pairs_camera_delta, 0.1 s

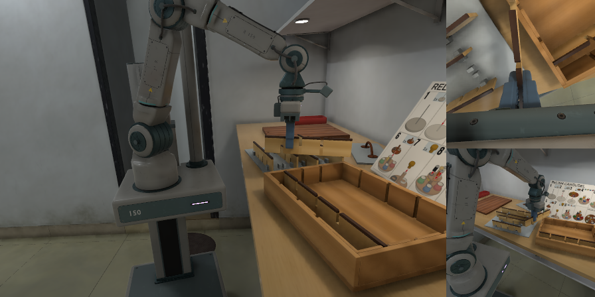R 188 -14 711, 3 96 27, -30 27 -92, 5. Base. Camera 313, -6 -96 -27

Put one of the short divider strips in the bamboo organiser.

position x=+2 y=+8 z=-28 rotation rx=-0.8 ry=-8.7 rz=-2.0 grip=-5 | base forward=+0 left=+0 turn_left=+0.0
